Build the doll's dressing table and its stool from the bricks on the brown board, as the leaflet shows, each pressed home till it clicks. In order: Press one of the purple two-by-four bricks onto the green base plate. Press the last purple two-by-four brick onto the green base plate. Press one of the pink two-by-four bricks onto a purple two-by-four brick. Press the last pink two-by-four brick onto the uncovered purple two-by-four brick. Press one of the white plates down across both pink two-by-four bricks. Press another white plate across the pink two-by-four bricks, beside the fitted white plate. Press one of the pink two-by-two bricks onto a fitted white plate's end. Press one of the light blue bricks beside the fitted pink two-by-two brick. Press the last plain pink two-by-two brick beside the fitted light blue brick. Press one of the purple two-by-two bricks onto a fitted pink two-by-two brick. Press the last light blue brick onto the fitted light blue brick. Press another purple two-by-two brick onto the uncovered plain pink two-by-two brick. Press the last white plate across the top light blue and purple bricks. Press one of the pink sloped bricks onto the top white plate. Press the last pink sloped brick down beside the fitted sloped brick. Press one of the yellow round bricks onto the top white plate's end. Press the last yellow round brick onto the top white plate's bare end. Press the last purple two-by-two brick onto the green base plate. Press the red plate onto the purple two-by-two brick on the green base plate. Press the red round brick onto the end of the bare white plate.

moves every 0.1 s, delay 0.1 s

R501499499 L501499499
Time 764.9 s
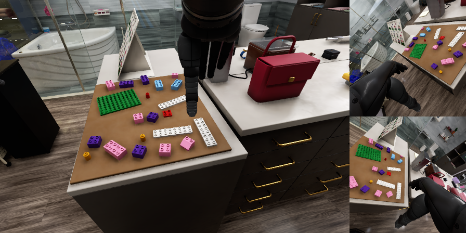C540 R509541319500600500515500599096t515488623i521606624m504606625r487607622l472604602e582506276 L406542318500600500485500401096t515512623i521394624m504394625r487393622l472396602e367543245 E509529

E508502
E529506
E560513
E593520
E623526
E646531
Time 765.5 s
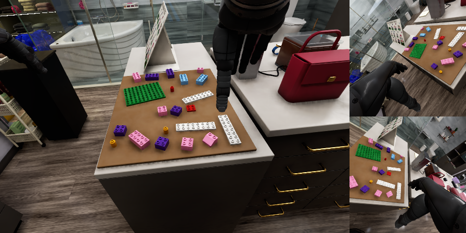C541 R525540317500600500532500595096t515488623i521606624m504606625r487607622l472604602e589506261 L424541334500600500468500405096t515512623i521394624m504394625r487393622l472396602e372542270 E520531

E659533
E661534
E651532
E631528
E602521
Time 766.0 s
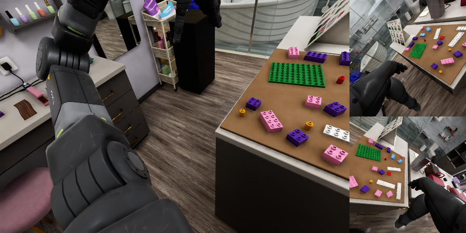C545 R578539278500600500590500544096t515488623i521606624m504606625r487607622l472604602e584505193 L518541361500600500410500456096t515512623i521394624m504394625r487393622l472396602e436541352 E565541

E567514
hold
hold
hold
hold
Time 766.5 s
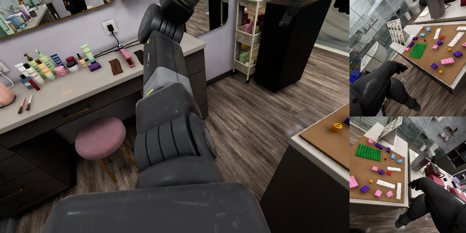C545 R589539248500600500600500509096t515488623i521606624m504606625r487607622l472604602e564505167 L564541347500600500400500491096t515512623i521394624m504394625r487393622l472396602e484541369 E586545

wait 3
E491499
E470499
E439498
E407497
E377495
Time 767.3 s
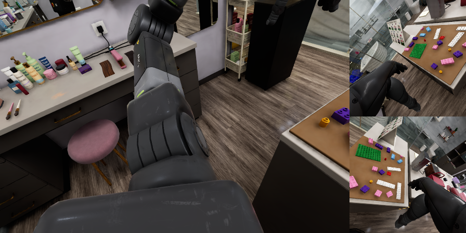C546 R587539255500600500598500518096t515488623i521606624m504606625r487607622l472604602e570505173 L553540352500600500402500482096t515512623i521394624m504394625r487393622l472396602e472541366 E581545

E354494
E340494
E335494
E339495
E355495
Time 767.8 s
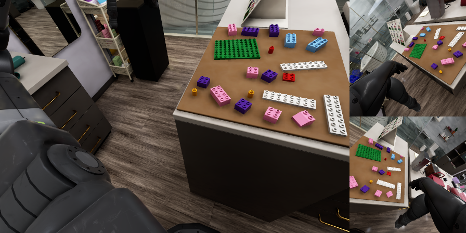C551 R552537306500600500562500579096t515488623i521606624m504606625r487607622l472604602e594503233 L462539356500600500438500421096t515512623i521394624m504394625r487393622l472396602e392539313 E539543

E377496
E409497
E443498
hold
hold
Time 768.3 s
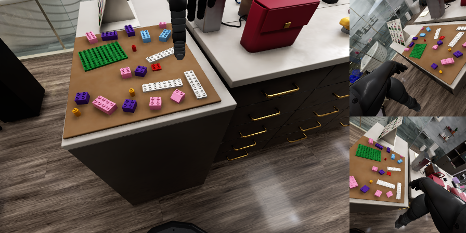C553 R502537321500600500506500600096t515488623i521606624m504606625r487607622l472604602e578503285 L400538311500600500494500400096t515512623i521394624m504394625r487393622l472396602e367539236 E504542

hold
hold
hold
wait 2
B499504501
B498513502
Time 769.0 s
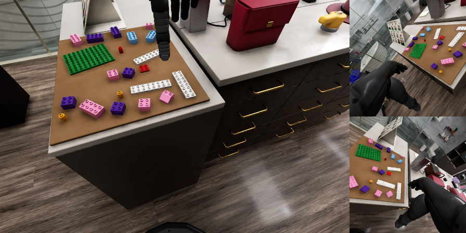C553 R498537321500600500502500600096t515488623i521606624m504606625r487607622l472604602e576503288 L397538307500600500498500400096t515512623i521394624m504394625r487393622l472396602e367539230 E502542

B497524503
B496534504
B495542505
B494549506
B493554507
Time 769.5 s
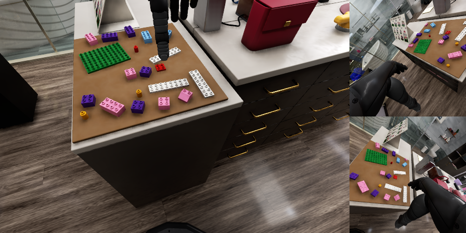C553 R498537321500600500502500600096t515488623i521606624m504606625r487607622l472604602e578503288 L396538307500600500498500400096t515512623i521394624m504394625r487393622l472396602e369539231 E502542

B492560508
B492562508
B492563508
B492562508
B492560507
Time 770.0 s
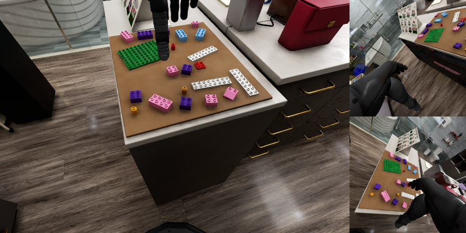C553 R498537321500600500502500600096t515488623i521606624m504606625r487607622l472604602e579502288 L396538307500600500498500400096t515512623i521394624m504394625r487393622l472396602e370539231 E502542

B493555507
B493550506
B494542505
L502498499 B496533504
B497523503
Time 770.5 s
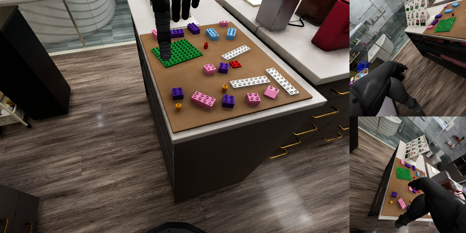C553 R499537321501600500502500600096t515488623i521606624m504606625r487607622l472604602e579503288 L397538307500600500498500400096t515512623i521394624m504394625r487393622l472396602e370539231 E502542

B499513502
B501506500
B506507499
B512515497
B520526496
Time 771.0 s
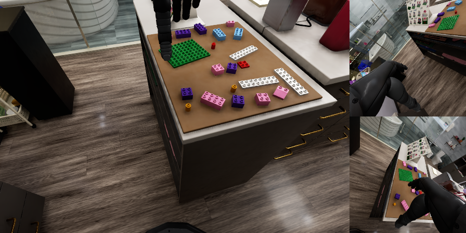C553 R499537321500600500502500600096t515488623i521606624m504606625r487607622l472604602e576503288 L397537307499600500498500400096t515512623i521394624m504394625r487393622l472396602e366538230 E502542

B527535494
B533542493
B538548492
B541552491
B543555491
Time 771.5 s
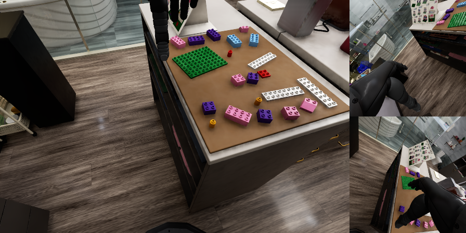C553 R498537321500600500502500600096t515488623i521606624m504606625r487607622l472604602e578503286 L396538307500600500498500400096t515512623i521394624m504394625r487393622l472396602e369539228 E502542

B543554491
B543554491
B542552491
B539549491
B534543493
